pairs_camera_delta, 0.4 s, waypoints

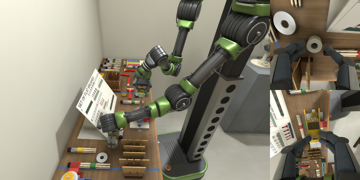R 42 -1 918, -4 81 58, 100 4 1, 19, tips 0 -18 145, 12 18 147, -12 18 147. L -123 289 887, -4 81 59, 7 -58 81, 53, tips 0 35 145, 12 -34 147, -12 -35 146. Base. Camera 808, 4 -81 -59

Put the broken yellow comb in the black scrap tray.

R: position x=+21 y=-27 z=+48 rotation rx=-0.7 ry=+12.2 rz=+9.3 grip=-15 thumb thumb_x=+0 thumb_y=+15 thumb_z=-6 index index_x=+0 index_y=-13 index_z=-5 middle middle_x=+0 middle_y=-13 middle_z=-5 | L: position x=+11 y=-64 z=-40 rotation rx=-0.9 ry=-4.2 rz=+1.4 grip=+1 thumb thumb_x=+0 thumb_y=+0 thumb_z=+0 index index_x=+0 index_y=-1 index_z=+0 middle middle_x=+0 middle_y=+0 middle_z=+0 | base forward=+0 left=+0 turn_left=+0.0
